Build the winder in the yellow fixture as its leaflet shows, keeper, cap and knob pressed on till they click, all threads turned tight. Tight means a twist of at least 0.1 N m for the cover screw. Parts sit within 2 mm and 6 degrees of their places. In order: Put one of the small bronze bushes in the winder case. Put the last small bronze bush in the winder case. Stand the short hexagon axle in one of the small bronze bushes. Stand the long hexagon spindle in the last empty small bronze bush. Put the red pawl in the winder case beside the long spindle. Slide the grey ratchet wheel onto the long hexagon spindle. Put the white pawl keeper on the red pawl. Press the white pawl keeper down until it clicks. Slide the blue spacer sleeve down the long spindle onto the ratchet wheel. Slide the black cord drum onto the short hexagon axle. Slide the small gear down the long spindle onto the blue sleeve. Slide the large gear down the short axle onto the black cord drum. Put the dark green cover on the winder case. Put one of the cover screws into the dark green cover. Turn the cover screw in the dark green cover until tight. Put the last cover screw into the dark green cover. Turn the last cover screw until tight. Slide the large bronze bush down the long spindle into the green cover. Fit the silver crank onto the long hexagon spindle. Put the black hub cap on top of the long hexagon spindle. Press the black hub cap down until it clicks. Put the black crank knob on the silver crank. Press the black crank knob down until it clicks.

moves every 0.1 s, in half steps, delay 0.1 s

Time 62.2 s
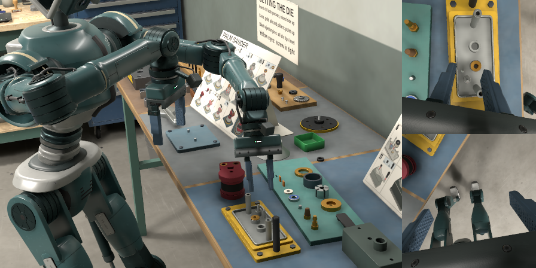C523 R473643597501600500460500408110e421600543 L526681599504590456400501493036e505624697

L559444570500486500500e514466557
L558452573501484502500e510468559
L559456579501484502500
L556462581500484500500
L556462586500484500500
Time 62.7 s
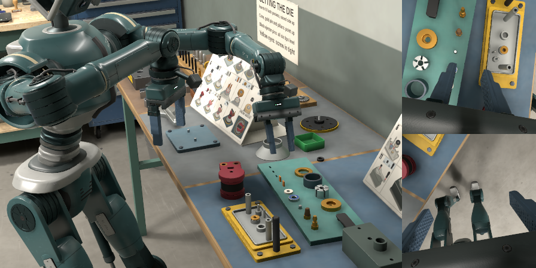C523 R473643597500600500460500408110e421601543 L541668617509590457402500480036e508618710

L552468588500484500500
L552470588500482500500
L552474590502482499500
L551476593502482499500
L546480593500484500500
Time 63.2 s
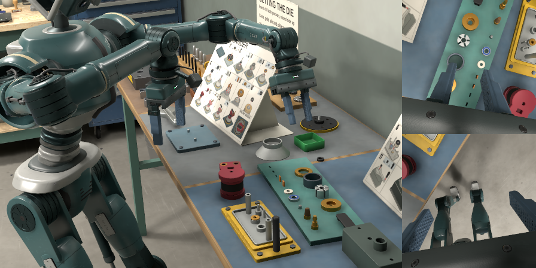C523 R473643597501600500460500408110e421600543 L557658643517590460407501463036e506614730

L546484596500484500500
L544488597500482500500
L542490598500482500500e486490547
L539494600500484500500
L537498601500484500500
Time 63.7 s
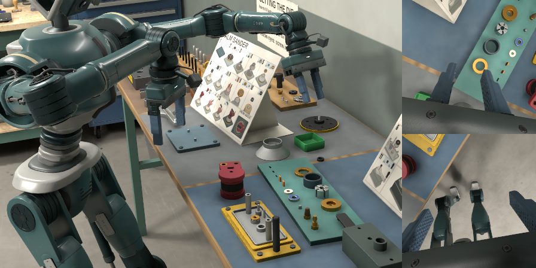C523 R473643597501600500460500408110e421600543 L569654670523590463414501449036e502612744

L535502602502482499500
L533502601502484499500
L529504603500484500500
L527506604500484500500
L523510604501486502500
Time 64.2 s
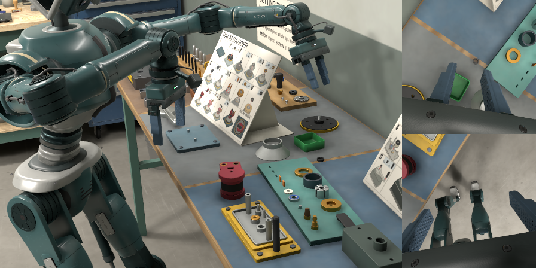C523 R473643597500600500460500408110e421600543 L577655695528590467422501437036e498614753

L518514605501486502500
L516520604500486500500
L513528596501486497500
L508546571502490499500
L503560542500494500500
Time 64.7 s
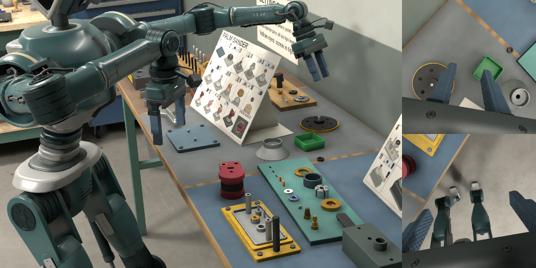C523 R473643597501600500460500408110e421600543 L582661726533590472432502426036e492617762

L502556520500496500500
L501542506
L499522498
hold
L500500500
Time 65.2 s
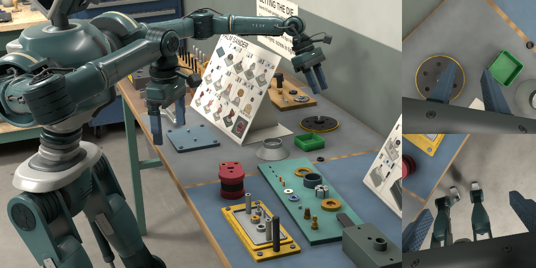C523 R473643597501600500460500408110e421600543 L582672729533590472434501425036e491620763

hold
hold
B498502500
B496506500
B493511500
B490515500
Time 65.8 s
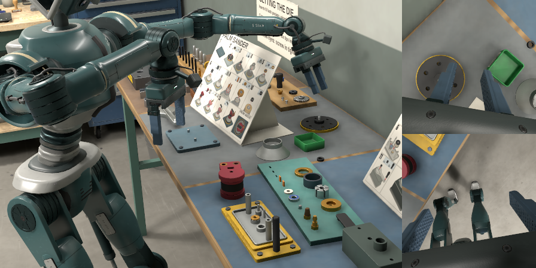C523 R473643598500600500460500408110e421600544 L582672730533590472434502425036e491620764

B487518500
B485522500
B482526500
B480529500
B478531500
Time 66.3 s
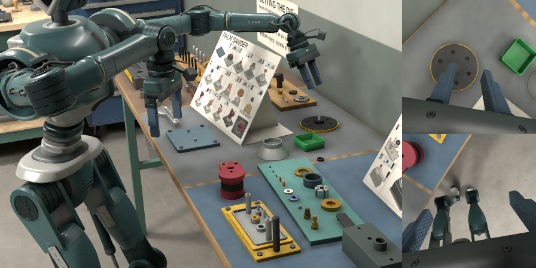C523 R470643610500600500460500408110e419600557 L579672743533590472434502425036e488620777

B477533500
B476535500
B475536500
B475537500
B474538500
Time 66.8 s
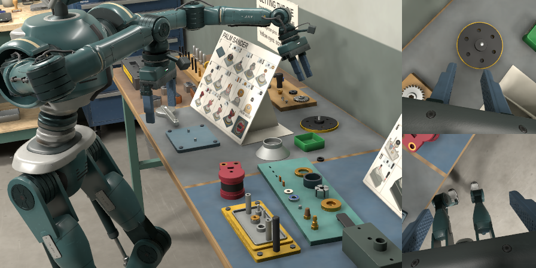C523 R465643635500600500460500408110e413600584 L574672768533590472434501425036e482620804

B474538500
L500500500 B474537500
B475536500
B476534500
B478532500
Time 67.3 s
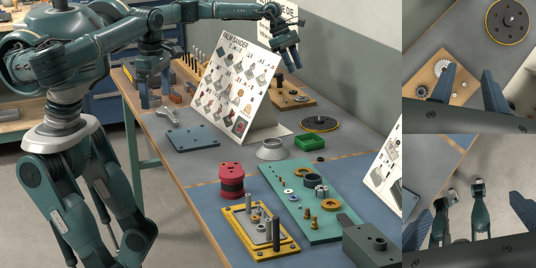C523 R460643657501600500460500408110e409600603 L570672790533590472434501425036e478620824

B480530500
B482527500
B484523501
B486520501
B488517500
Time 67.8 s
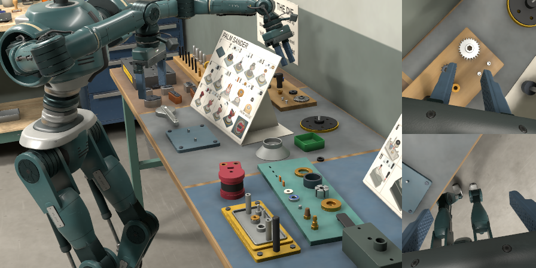C523 R457643676501600499460500408110e405600622 L566672809533590472434501425036e475620842

B491513499
B494508500
B497504500
hold
hold
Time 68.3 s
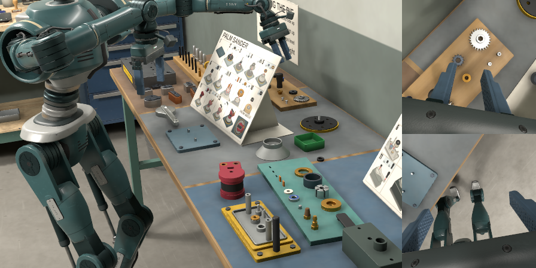C523 R455643683501600500460500408110e404600630 L564672816533590472434501425036e473620850

hold
hold
L498502501
L494514501
L488530502
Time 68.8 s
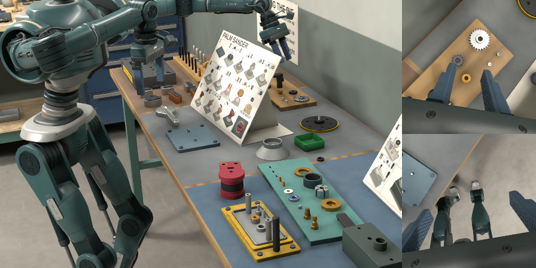C523 R455643683501600500460500408110e404600629 L564672816533590472434501425036e473620850

L481550504
L480566505
L486572503
L494568501
L500552500
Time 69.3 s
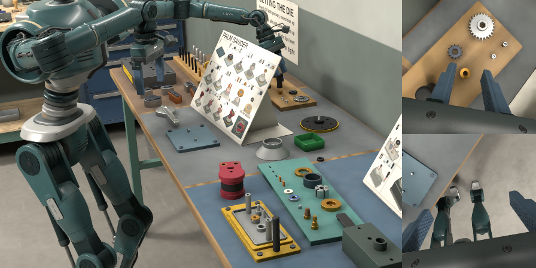C523 R455643683501600500460500408110e404600630 L560688817533590472434501425036e470625852

L500534500
L500516500
L500506500
hold
hold
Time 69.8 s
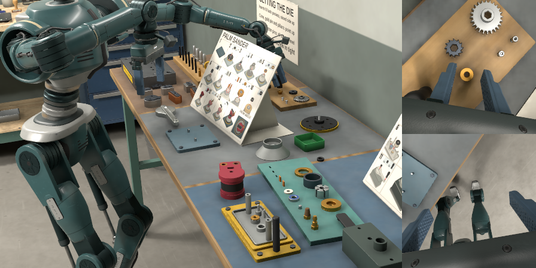C523 R455643683501600500460500408110e404600630 L560694817533590472434501425036e471627851

L500514500
L500526500498500501500
L500528500
L500522500
L499512498
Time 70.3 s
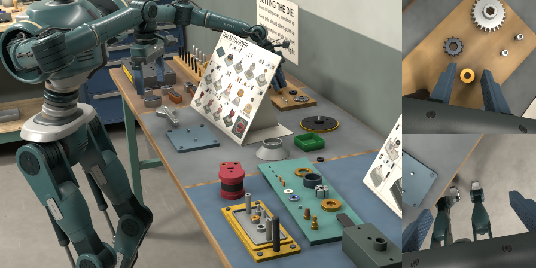C523 R455643683500600500460500408110e404600630 L560699817533590472434500425036e471629850

L500506500
hold
hold
L500500500500500500464
hold
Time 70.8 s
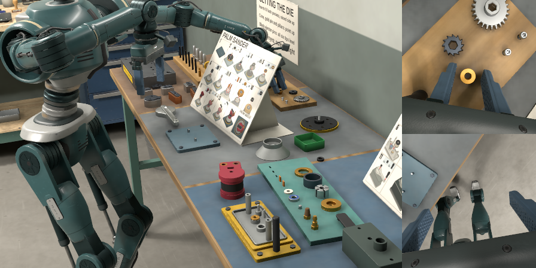C523 R455643683500600500460500408110e404600630 L560701817533590471434500425036e472630850

hold
hold
hold
hold
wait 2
L500482500
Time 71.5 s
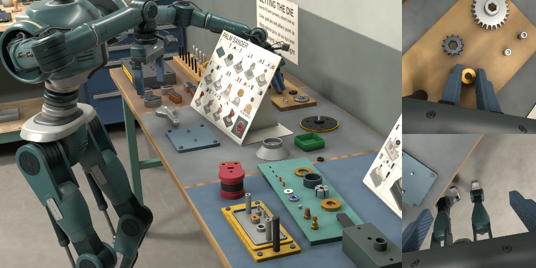C523 R455643683500600500460500408110e404600630 L560701817533590471434500425019e472630850

L500462500
L500440500
L500426500
L502416499
L504416500
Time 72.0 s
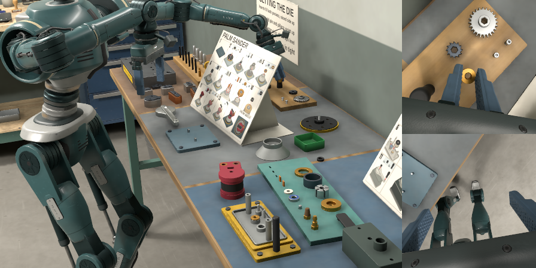C523 R455643683500600500460500408110e404600630 L560684817533590472434501425019e470624853

L514422504
L523428508
L522444506
L516460504
L508480502
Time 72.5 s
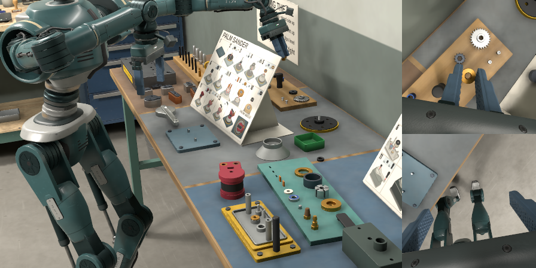C523 R455643683500600500460500408110e404600630 L565667818533590472434501425019e473620850

hold
hold
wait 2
B501499500
B503496500
L502500499 B505492500
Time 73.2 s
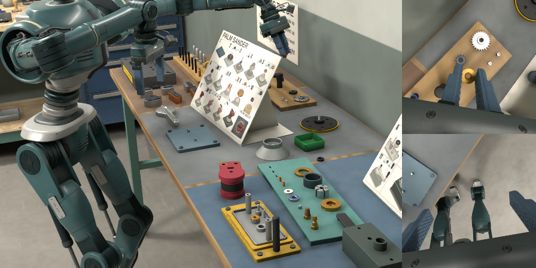C523 R455643683501600499460500408110e404600629 L565666818533590472434501425019e473619849

B507488500
B510485500
B513482501
B515478501
B517475500
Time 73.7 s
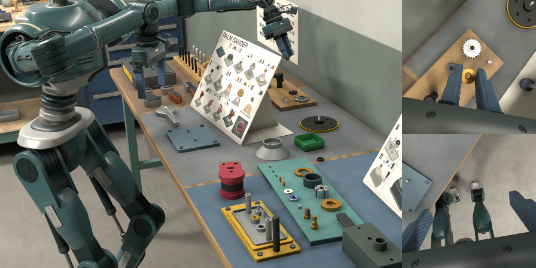C523 R457643672500600499461500408110e406600618 L567666808533590472434501425019e475619838

B519472500
B520469501
B522467501
B523465501
B524464501
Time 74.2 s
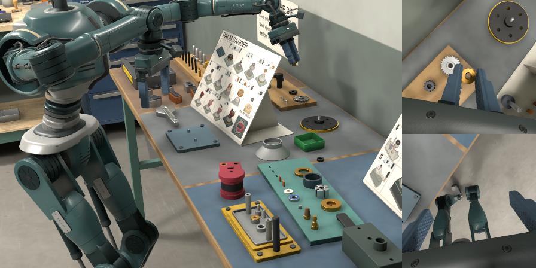C523 R461643652501600500461500408110e410600598 L571666787533590472434501425019e479619818

B525463501
B525462500
B525462500
B526462501
B525463501
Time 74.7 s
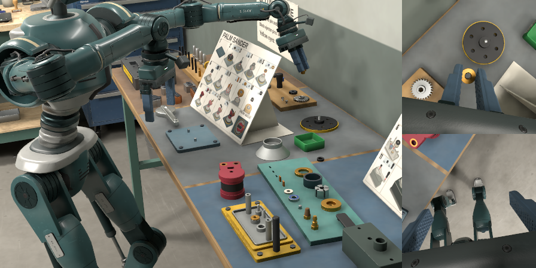C523 R466643630501600500461500408110e414600579 L575666766533590472434501425019e483619799

B524464501
B523465501
B522467501
B521469500
B519471500
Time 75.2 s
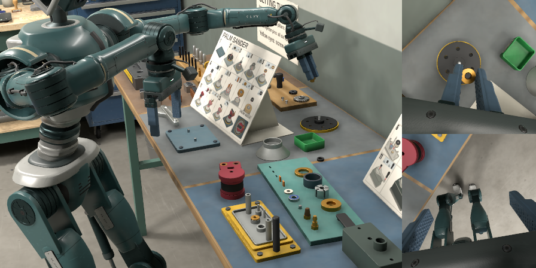C523 R471643606500600500461500408110e420600552 L580666742533590472435501424019e488619772

B517474501
B515478501
B513481500
B510484500
B508488500
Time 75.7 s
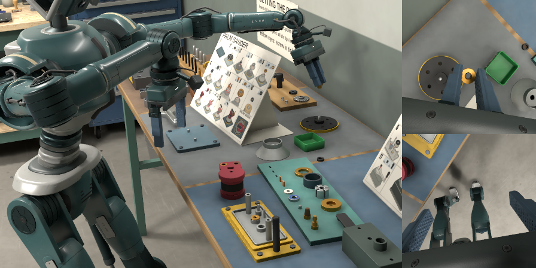C523 R474643592500600500461500408110e423600538 L583666728533590472435501424019e490619758

B506492500
B503496500
hold
hold
L500476500
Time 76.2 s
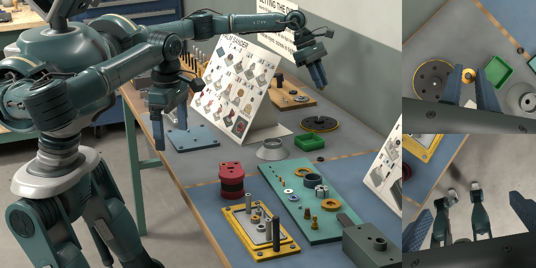C523 R474643589500600500461500408110e423600535 L583666725533590472435501424019e491619756

L501454497
L497432486500502500500
L490426471500504500500
L480448440500506500500
L468480412500510500500
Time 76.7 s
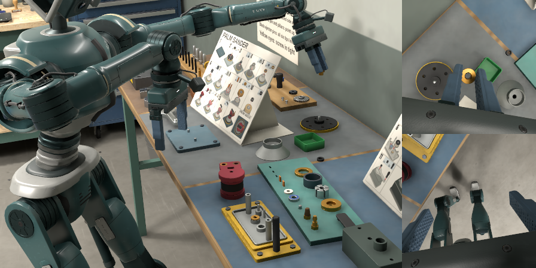C523 R474643589501600500461500408110e423600535 L582651721533590471433501425019e491615755

L461502400500512500500
L459510399500512500500
L457512400500512500500
L455514401498514501500
L452516403498514501500e510500485
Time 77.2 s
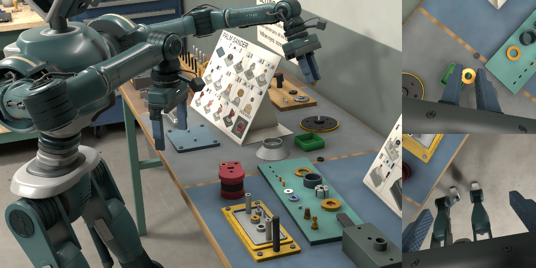C523 R474643589500600500461500408110e423600535 L569653691529590467425501434019e493616753

L453516405500514500500e512500481
L452516403500514500500e520500470
L452520403501514502500
L453518402500514500500
L456518403498514501500
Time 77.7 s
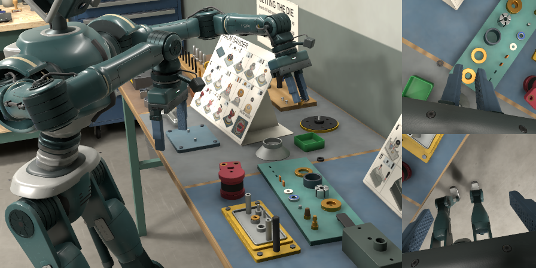C523 R474643589500600500461500408110e423600535 L557657667525590465417501444019e497616747

L458520402498516501500
L461520403500516500500
L461518403500514500500
L461518400500514500500
L465518398500514500500e520498426
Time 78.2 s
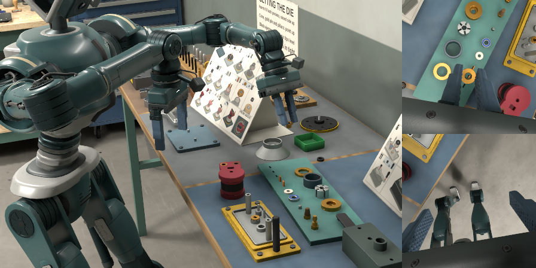C523 R474643589500600500461500408110e424600535 L546662640519590461410500456019e504618732

L467520399500514500500
L467520402500514500500
L464524401499514498500
L465528403499514498500
L464534405498514501500
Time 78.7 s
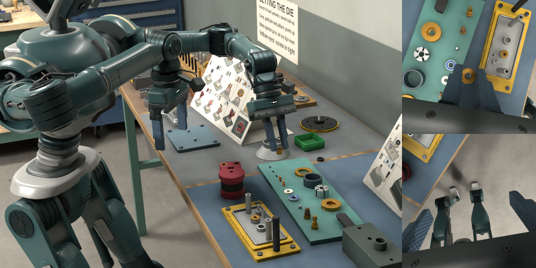C523 R474643589500600500461500408110e423600535 L536669613514590459405500468019e508620710

L463538406498512501500
L461544412499512498500
L461554419499512498500
L464564429500512500500
L472572447500510500500
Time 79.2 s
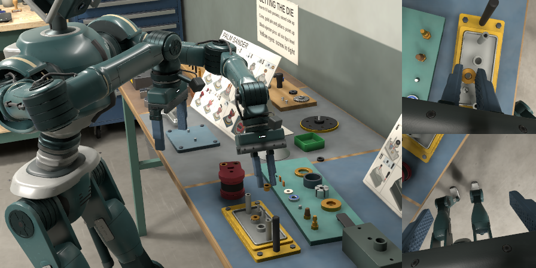C523 R474643589501600500461500408110e423600535 L526681588509590457402500480019e505626687

L481574467500508500500
L491560484
L497542495499502498500
L499522498
hold
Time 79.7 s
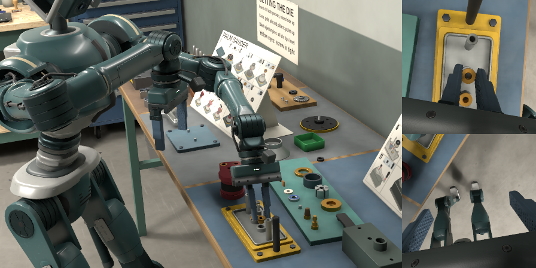C523 R474643589501600500461500408110e423600535 L522697582507590457401501485019e500635678

hold
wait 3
L503498501
hold
hold
hold
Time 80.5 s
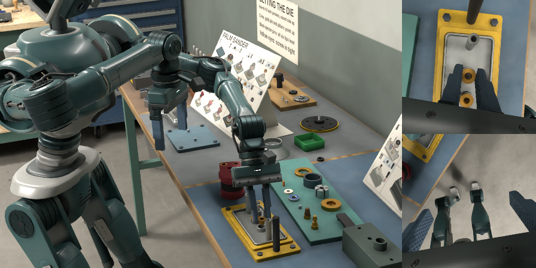C523 R474643589500600500461500408110e423600535 L523697582507590457401501485019e500635678

L499502498
L498504497
L498510497
L500514500
L500518500
L500516500
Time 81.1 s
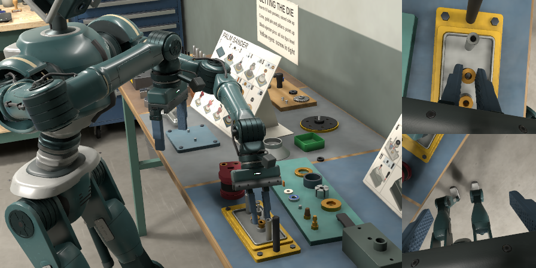C523 R474643589501600500461500408110e423600535 L523699581507590457401501485019e499636677

L500510500
hold
hold
L500504500501500502511
hold
hold
